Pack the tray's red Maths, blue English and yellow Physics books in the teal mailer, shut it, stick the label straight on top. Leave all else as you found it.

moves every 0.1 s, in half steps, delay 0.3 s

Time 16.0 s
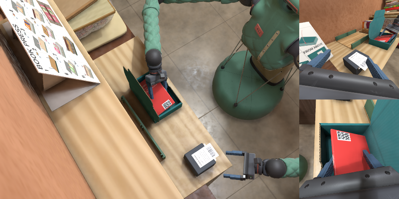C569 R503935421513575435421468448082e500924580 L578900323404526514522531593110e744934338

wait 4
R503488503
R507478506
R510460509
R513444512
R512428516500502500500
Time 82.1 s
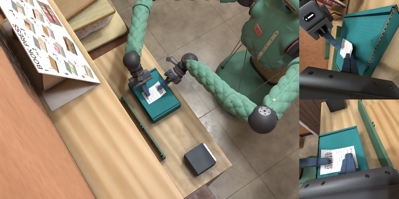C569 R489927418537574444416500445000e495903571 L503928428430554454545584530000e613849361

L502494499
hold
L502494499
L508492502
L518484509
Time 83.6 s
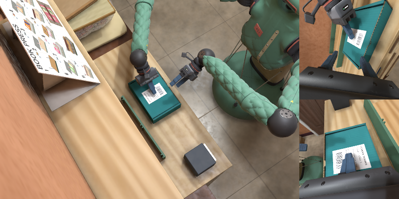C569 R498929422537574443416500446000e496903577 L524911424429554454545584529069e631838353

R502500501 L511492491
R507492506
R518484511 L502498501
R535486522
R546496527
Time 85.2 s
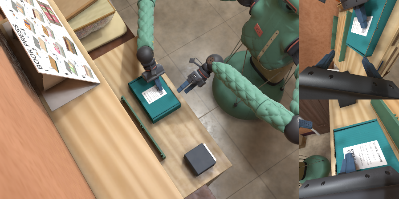C569 R505929428537574444416500446001e497903583 L531907415430555454546584529084e645837346

R476442580500500500540e513482558
R476454587500500500525
R478458581500498500507
R486470552
R495486526
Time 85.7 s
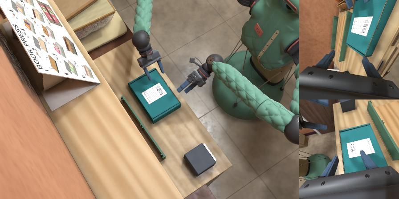C569 R499911444536574443416499446082e500896599 L531907415430555454546584529084e645837346

R501496504502500501500
hold
R502496499
hold
hold
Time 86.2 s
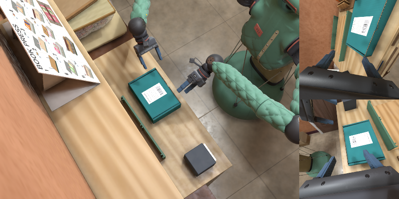C569 R496906454537574444416499445085e502895605 L531907415430555454546584529084e645837346

hold
R505498497
hold
R503496497
R502496499
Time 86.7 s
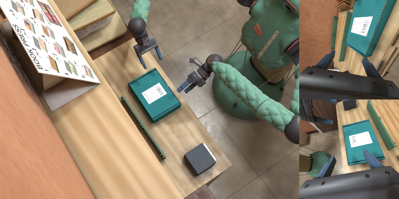C569 R496906454536574444416500445085e502895605 L531906415430555454546584529084e645837346

hold
hold
hold
hold
hold
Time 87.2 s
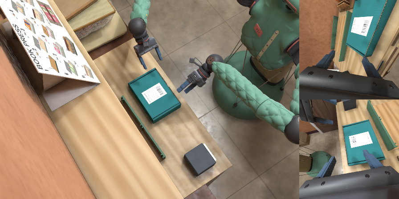C569 R496906454537574444416500445085e502895604 L531906415430555454546584529084e645837346

hold
hold
hold
hold
hold
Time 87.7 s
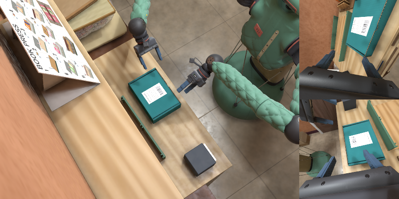C569 R496906454537574444416500445085e502895604 L531906415430555454546584529084e645837346

done
